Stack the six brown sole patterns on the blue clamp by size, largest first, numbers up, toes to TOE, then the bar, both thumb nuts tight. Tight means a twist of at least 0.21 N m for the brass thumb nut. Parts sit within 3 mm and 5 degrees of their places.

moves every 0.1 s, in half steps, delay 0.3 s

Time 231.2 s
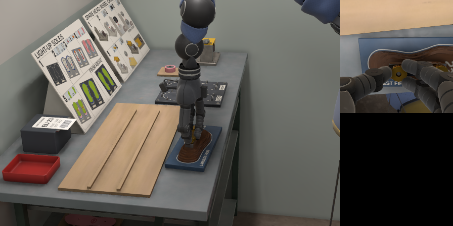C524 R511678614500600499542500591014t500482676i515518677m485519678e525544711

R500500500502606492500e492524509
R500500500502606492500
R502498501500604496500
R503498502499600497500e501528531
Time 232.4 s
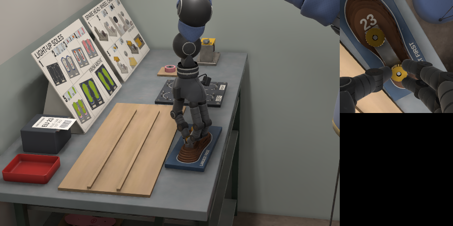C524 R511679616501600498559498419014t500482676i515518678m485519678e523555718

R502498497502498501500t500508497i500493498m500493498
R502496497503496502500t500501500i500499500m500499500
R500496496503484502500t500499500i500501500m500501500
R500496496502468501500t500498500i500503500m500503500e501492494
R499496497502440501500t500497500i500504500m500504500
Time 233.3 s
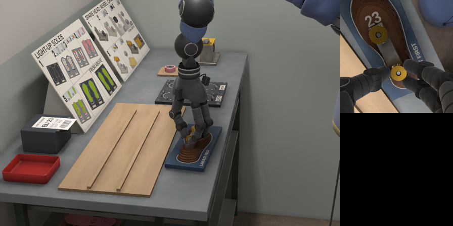C524 R510678616500600500581500441022t500478676i515522678m485523678e523551715

R502500497500414500500t500499500
R503500495500420500500t500498500i500501500e502492497
R502500497500432500500
R502498497500460500500m500501500
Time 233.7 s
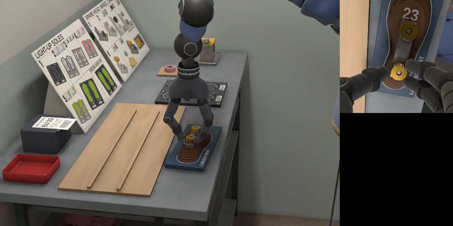C524 R510678615500600500600500495025t500476676i515524678m485524678e523550714

R504498498500486500500t500499500
hold
hold
Rt500504500i500496500m500496500
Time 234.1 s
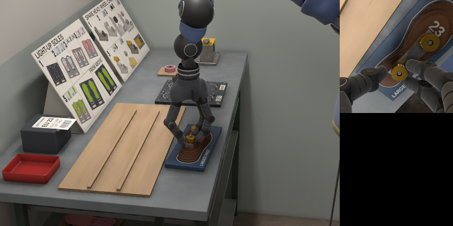C524 R510679615500600500591500541027t500475677i515524678m485524678e523548713

Rt500505500i500495500m500495500
Rt500505500i500495500m500495500
Rt500505500i500500499m500495500
Rt500502500i500501500m500500499
R501498498t500507497i500493498m500494498
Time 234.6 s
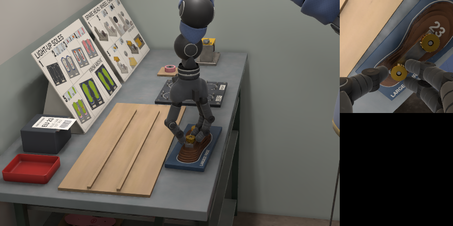C524 R510679615500600500591500541021t500478677i515522678m485522678e523548713

Rt500513494i500487496m500489496
Rt500511495
Rt500513495i500487496m500488496
R501496498501510498500i500488496
R500498500503524495500
R500498500502544492500e496510502
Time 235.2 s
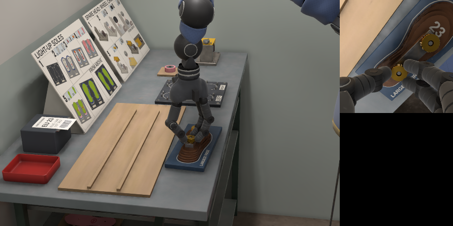C524 R510679615500600500591500541017t500481676i515520678m485520678e523548713

R500498500501562494500
R501498503500578496500t500515494i500487495m500487495
R501498503500586500500t500512495i500488496m500488496e499524525
R503498502500576500500
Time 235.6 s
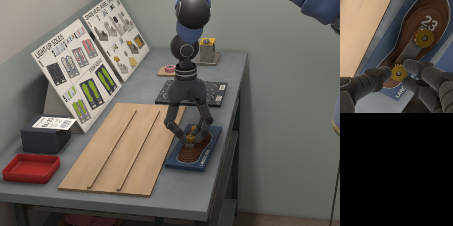C524 R510679615505600501598495520016t500481676i515520678m485520678e523549713

R504498500500560500500t500514494i500487495m500486495
R503498499500544500500t500515494m500486495
R501496498500532500500t500516493i500488495m500486494e502506508
R501496498500516500500t500518492i500487495m500484493
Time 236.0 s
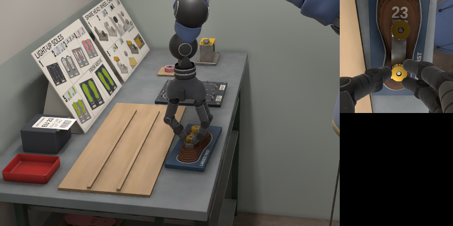C524 R510679616505600498592494461015t500482676i515518677m485519678e523554717

R502496497500506500500
Rm500484494
hold
R501496498500502500500
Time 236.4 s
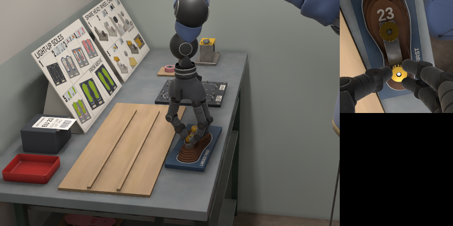C524 R510679616505600497585494448013t500482675i515518677m485519677e523554718

R501496498500518500500
R501496498502536501500
R504496498501546503500
R504496498502548504500e500502500
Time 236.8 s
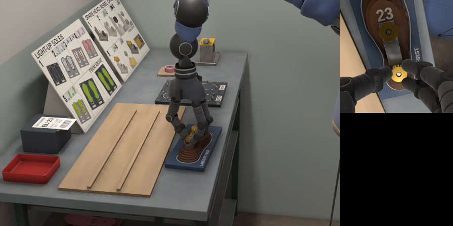C524 R510679616505600497582494444013t500482675i515518677m485519678e523555719

R502494497504542505500
R502494497505532503500
R502496497503518502500
hold
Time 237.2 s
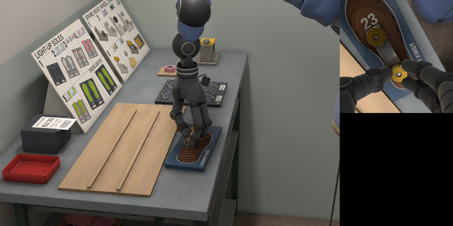C524 R511679616502600498561497420013t500483675i515517677m485519678e523555718

hold
R500494496t500513495i500491497m500487496
R500494496503496502500t500504499i500497499m500496499
R500494496503484502500t500499500i500501500m500501500
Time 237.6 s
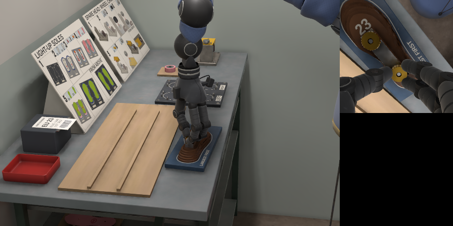C524 R511679616501600499554499416013t500482675i515517677m485519678e522555718

R500494496501468503500t500498500i500502500m500502500
R499494497500440500500t500498500i500503500m500503500e503492502
R499494497500414500500t500498499i500503499m500504499
R500494496500404500500t500498499e505488496
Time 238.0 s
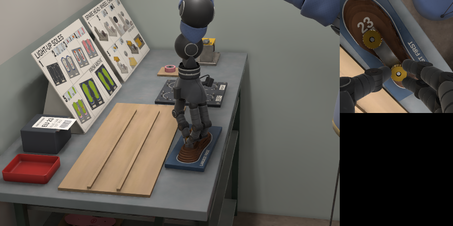C524 R511679616500600500560500420017t500480676i515519678m485520678e522554716

R500496496500404500500m500502500
R500498496502404501500m500500501e503490495
R502500497502406501500t500499500
R503500495500416500500t500499501i500501501e502492497
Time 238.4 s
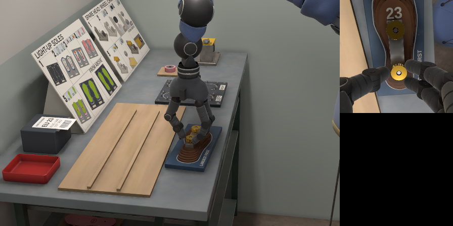C524 R510678615500600500597500476023t500477675i515523677m485524677e523551715

R505500496500430500500
R504498498500458500500
Rt500499500
Rm500501500
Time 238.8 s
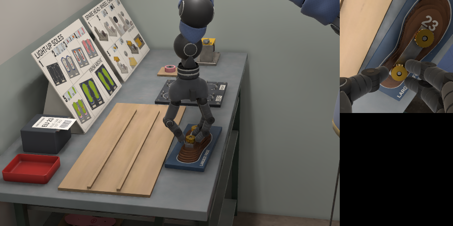C524 R510678615500600500595500530025t500476676i515524677m485524678e523549713

Rt500498500i500501500
Rt500503501i500497501m500496500
Ri500496501m500495500
Rt500504500i500495500m500495500
Rt500505500i500494500m500498500
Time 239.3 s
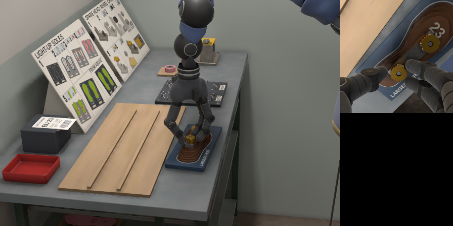C524 R510678615500600500591500542026t500475676i515524678m485524678e523549713

R501498498t500505500i500499500m500500499
Rt500501500i500498500m500499500
Rt500507497i500493497m500492498
Rt500514493i500486494m500485495
R501498498500502500500t500520491i500482493m500481493
